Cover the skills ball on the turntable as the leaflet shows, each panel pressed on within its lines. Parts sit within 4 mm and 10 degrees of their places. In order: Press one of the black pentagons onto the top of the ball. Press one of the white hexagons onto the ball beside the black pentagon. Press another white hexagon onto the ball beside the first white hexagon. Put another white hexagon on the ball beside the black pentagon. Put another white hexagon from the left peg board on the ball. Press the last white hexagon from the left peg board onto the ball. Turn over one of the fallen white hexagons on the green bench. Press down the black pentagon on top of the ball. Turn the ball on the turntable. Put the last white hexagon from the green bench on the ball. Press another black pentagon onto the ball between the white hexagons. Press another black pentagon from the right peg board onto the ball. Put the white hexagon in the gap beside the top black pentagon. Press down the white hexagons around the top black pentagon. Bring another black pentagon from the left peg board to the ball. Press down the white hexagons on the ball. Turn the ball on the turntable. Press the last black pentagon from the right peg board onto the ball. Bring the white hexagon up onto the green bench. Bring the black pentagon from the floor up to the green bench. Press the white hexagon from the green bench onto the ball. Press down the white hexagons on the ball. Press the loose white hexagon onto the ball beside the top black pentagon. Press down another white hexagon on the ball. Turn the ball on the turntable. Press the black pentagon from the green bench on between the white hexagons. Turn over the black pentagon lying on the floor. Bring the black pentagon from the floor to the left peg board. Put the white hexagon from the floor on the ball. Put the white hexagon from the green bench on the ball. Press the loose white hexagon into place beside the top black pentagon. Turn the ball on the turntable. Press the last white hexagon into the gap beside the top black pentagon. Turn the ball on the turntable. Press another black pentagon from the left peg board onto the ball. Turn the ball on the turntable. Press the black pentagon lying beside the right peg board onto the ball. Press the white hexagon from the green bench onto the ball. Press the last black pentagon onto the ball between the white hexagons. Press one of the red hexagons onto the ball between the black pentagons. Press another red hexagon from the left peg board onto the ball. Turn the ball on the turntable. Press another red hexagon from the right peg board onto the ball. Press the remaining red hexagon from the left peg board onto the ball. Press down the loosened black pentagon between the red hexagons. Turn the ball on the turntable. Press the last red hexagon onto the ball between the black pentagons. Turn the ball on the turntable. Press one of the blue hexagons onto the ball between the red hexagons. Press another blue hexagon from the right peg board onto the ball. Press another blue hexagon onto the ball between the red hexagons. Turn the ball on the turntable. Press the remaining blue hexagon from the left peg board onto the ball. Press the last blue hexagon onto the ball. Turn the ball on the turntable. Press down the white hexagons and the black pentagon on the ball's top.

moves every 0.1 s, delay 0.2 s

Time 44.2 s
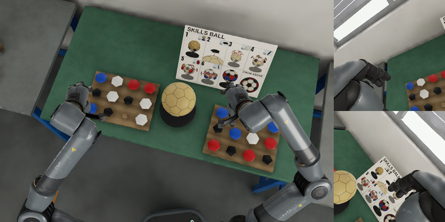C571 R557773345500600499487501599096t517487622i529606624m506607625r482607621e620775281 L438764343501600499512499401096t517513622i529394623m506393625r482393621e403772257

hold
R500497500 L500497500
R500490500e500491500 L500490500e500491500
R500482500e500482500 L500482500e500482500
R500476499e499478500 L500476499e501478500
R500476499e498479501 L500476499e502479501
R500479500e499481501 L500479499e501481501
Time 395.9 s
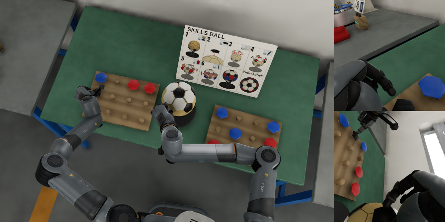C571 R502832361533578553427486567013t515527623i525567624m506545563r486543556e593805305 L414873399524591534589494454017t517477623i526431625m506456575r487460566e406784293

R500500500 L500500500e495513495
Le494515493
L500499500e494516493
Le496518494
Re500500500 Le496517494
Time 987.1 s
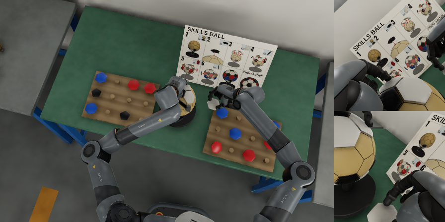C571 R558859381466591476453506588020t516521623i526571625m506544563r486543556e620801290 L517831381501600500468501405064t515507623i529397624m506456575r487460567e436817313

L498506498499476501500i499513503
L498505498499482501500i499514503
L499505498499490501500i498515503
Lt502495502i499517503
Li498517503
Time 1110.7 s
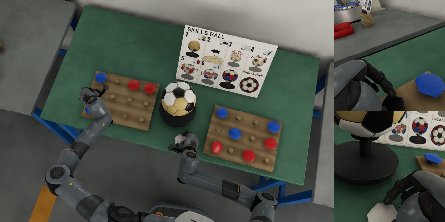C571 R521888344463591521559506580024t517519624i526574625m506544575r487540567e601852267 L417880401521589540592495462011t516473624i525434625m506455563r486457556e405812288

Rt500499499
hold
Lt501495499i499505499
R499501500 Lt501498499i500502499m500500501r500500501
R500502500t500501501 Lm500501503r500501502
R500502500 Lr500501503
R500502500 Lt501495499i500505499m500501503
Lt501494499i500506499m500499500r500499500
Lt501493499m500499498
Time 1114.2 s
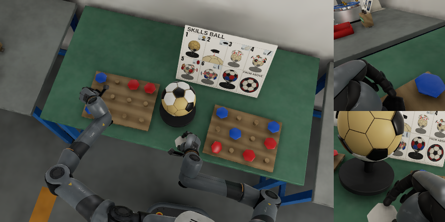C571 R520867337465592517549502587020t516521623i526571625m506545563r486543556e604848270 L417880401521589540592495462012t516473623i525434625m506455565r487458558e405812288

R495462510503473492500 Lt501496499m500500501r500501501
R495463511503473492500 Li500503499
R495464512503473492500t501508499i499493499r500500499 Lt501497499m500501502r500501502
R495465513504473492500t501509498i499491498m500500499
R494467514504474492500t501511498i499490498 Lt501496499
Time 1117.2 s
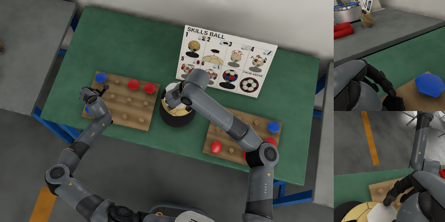C571 R514823368514595527410523464021t517521623i526571625m506545565r486542558e588796307 L417880401521589540592495462012t516473623i525434624m506455563r486457557e405812288

R505510496504502500500
R507512497504501500500t501507499m500500498
R506511498503501500500
R503507500
R500504501
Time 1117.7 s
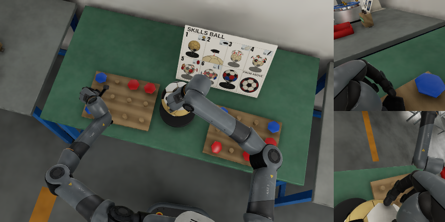C571 R517828367514594532409525467021t517521623i526571624m506545564r486542557e592799305 L417880401521589540592495462012t516473623i525434624m506455563r486457557e405812288

hold
hold
hold
R500500501
R500500501500500501500
R500501501
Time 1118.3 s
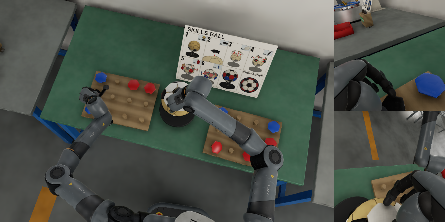C571 R517829367514594532409525467021t516521623i526571624m506545563r486542557e593800305 L417880401521589540592495462012t516473623i525434624m506455563r486457557e405812288

R500501501e501498500
R500502501e501497500
R500502502
R500502502
R499502501
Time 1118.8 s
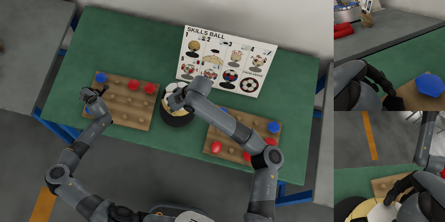C571 R517830368514594532409524467021t516521623i526571624m506545563r486542557e593800305 L417880401521589540592495462012t516473623i525434624m506455563r486457557e405812288

R499501501
R500501501
hold
Rt501509499i499492499
Rt501511498i499490498
Rt501513498i499488498
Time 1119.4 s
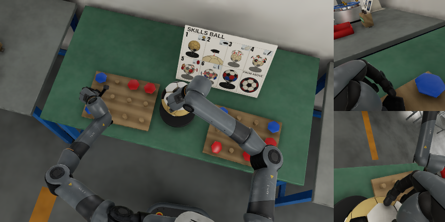C571 R517831369514594532409524467021t517521623i526571624m506545563r486542557e593800305 L417880401521589540592495462012t516473623i525434624m506455563r486457557e405812288

R500501501501500500500t501514497
R501501500504499502500t501511498i499490498
R501501499507498504500t501508499i500493499
R502501499509497505500t501506499i500495499
R501501499509497505500t501504499i500497499m500500501
R501501500505498503500t501503499i500498499m500500503r500500502
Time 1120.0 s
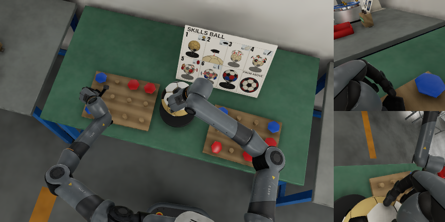C571 R517831368510592537408523467020t516521624i526571625m506545563r486542557e596802304 L417880401521589540592495462012t516473623i525434624m506455563r486457557e405812288

Rt500502500i500499500m500499504r500499503
Rt500501500m500499504r500499504
Ri500499500m500499503r500499503
Rm500500503r500499502
Rt500501500i500501500m500500503r500499502
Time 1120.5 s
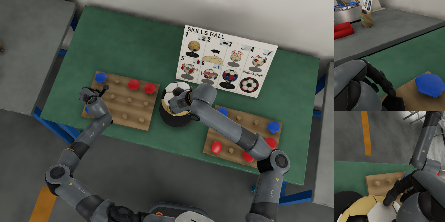C571 R517831368505589545408522466020t517521624i526571625m506544567r487542560e600804302 L417880401521589540592495462012t516473623i525434624m506455563r486457557e405812288

R499500500t500499500m500500504r500499504
Ri500502500m500500505r500500505
Rr500500504
R500501500t500499500
Ri500502501
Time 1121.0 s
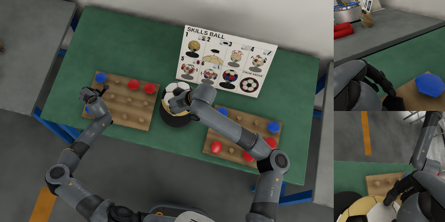C571 R517830368505589545408522466021t517520624i526572625m506543573r487540565e600804302 L417880401521589540592495462012t516473623i525434624m506455563r486457557e405812288

hold
hold
hold
R501501501
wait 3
R500502501i500500499
R500503502i500499499
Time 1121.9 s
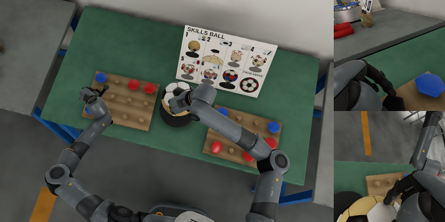C571 R517831368505589545408522466023t517520623i526574625m506544575r487540567e600805302 L417880401521589540592495462012t516473623i525434624m506455563r486457557e405812288

R500503503
R500504503
R500505504t500501500r500500499 L500501501
R500505504m500500499
R500505504
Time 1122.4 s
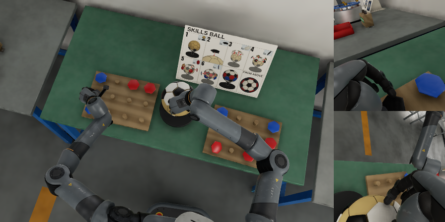C571 R517831368505589545408522466023t517519623i526574624m506544575r487540567e599805302 L417880401521589540592495462012t516473623i525434624m506455563r486457557e405812288

Rr500500499
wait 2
R500504503
R501502501
R501501500
R500499500
R500498499m500500499
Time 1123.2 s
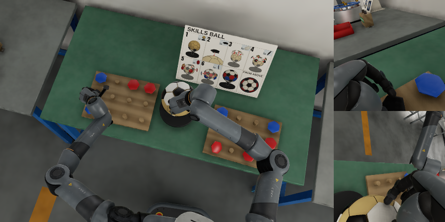C571 R517831368505589545408522466023t517520623i526574624m506544574r487540565e599805302 L417880401521589540592495462012t516473623i525434624m506455563r486457557e405812288

R500498498
hold
Rt500498500i500501500m500500502r500500502
hold
Rr500500501
hold
L500500500
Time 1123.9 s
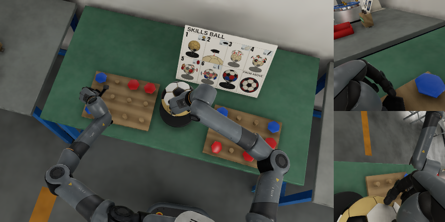C571 R517830368505589545408522466024t517519623i526574624m506544575r487540567e600804302 L417880401521589540592495462012t516473623i525434624m506455563r486457557e405812288

R500499499 L500499500
R500498498 L500497500
R501497498 L500495500
R501496497 L500494500
R501495496 L501494499
R501495497 L501493499
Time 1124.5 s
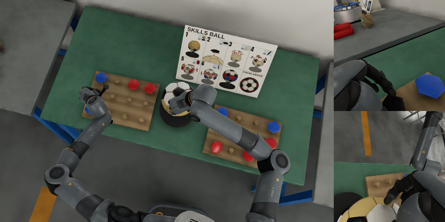C571 R517830367505589545408522466024t517518623i526574624m506544575r487540567e600804302 L417879401521589540592495462012t516473623i525434624m506455563r486457557e405811288

R501495496 L501491499500501500500
R502493494 L502488498501502501500
R505491492499501500500 L503486497501503502500
R509490491498503501500 L505485496501505503500
R513491491497504501500 L507484496502508504500
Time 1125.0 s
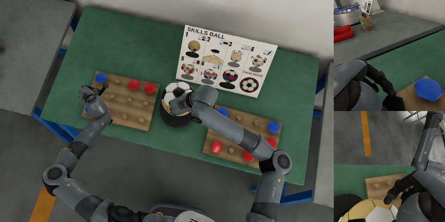C571 R518827365505589545408522466024t517518623i526574624m506544575r487540567e602803301 L417874401521589540592496460012t516473623i525434624m506455563r486457557e404809287

R516492491495506502500 L509484495503510505500
R518493492495507502500 L509485495504511506500
R519496493494507502500 L509486494504512507500
R520498494494507502500 L510486493503512507500
R521499495495507502500 L511486493503512506500
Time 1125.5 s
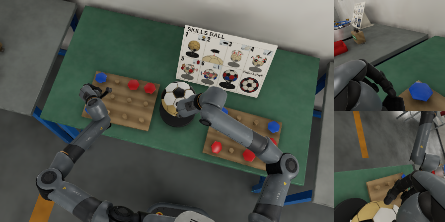C571 R525822360506592539405517474024t517518623i526574624m506544575r487540567e608803298 L421866399519589541585506447012t516473623i525434624m506455563r486457557e400804282

R521500496495506502500 L512487493504512506500
R521501497495506501500 L512487493504512506500
R521502497496506501500 L512487493503512506500
R521502497496505502500 L513487492503512507500
R521503497495505502500 L514487492504512507500e497484493
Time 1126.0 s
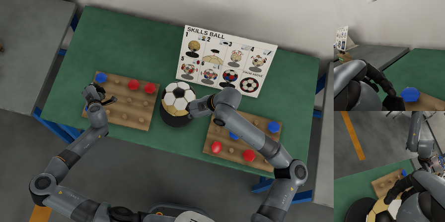C571 R536822357507596528402512485024t517518623i526574624m506544575r487540567e615804293 L427858395517588543569521430012t516473623i525434624m506455563r486457557e397798277

R522504498496505501500 L515487492504512506500e497485493
R521505498496505501500 L515487491504512506500r500500499
R521504499496505501500 L515488491503512506500
R521504499496505501500 L515488491503512506500
R521505498497505501500 L516488490503513506500
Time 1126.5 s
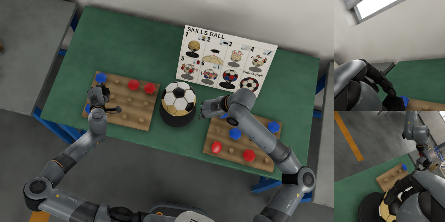C571 R548824355506598520401508494024t517518623i526574624m506544575r487540567e622806287 L434851390516587546548534419012t516473623i525434624m506455563r486457557e395791273

R521506498497505501500 L517488490504513506500
R521506499496504501500e510499489 L517488491504512507500
R521506499496504501500 L517489491503512507500
R520507499497504501500 L517489490503512506500
R520507499497504501500 L518489490504512506500
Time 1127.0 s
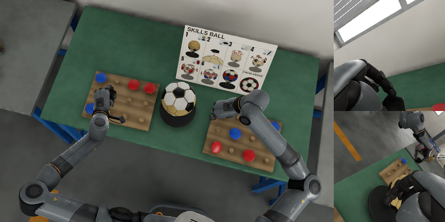C571 R560827354506599513400505502024t517518623i526574624m506544575r487540567e627807282 L443844385516586548523544413012t516473623i525434624m506455563r486457556e395785269

R520507499497504501500 L518489490504512506500
R521507499496505501500 L518489490503512506500
R520507499496505501500 L518490490503512506500
R520508499497504501500 L518490491504512507500
R520508500497504501500 L518491490504512507500
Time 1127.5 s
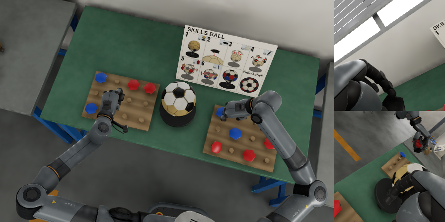C571 R571830353504600506401503510024t517518623i526574624m506544575r487540567e632807276 L453838380516585551497552414012t516473623i525434624m506455563r486457556e395780266

R520508500497504501500 L519491490503512506500
R520508499497504501500 L518491491503512506500
R520508499497504501500 L518491491503512506500
R520509499497505501500 L518491491503512506500
R520509500497505502500 L519492491504512506500
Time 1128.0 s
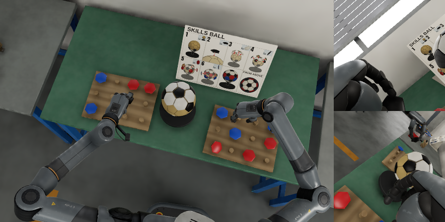C571 R582835353502600500402502518024t517518623i526574624m506544575r487540567e634808271 L463832375517583553471556422012t516473623i525434624m506455563r486457556e395776265

R520509500496504502500 L519492492504512507500
R519509499496504501500 L518493492503512507500
R519510499497504501500 L518494492503512506500
R519510499497504501500 L518495492503512506500t502492498i500507498
R519509499497505501500e503497496 L518494492503512506500t502493499i500506499
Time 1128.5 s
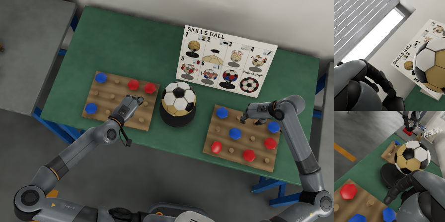C571 R593840352499600494403501526024t517518623i526574624m506544575r487540567e636809268 L473828370519581555448556435012t516473623i525434624m506455563r486457556e395775265

R519510499497505501500 L517495493504512506500
R519511499496504501500 L517496493504512507500
R519511499496504501500 L517496493503512507500e498520506
R519511499497505501500 L517495494503513506500e499523507
R518512499497505501500 L514498495503512506500t501493498i499508498e501520508
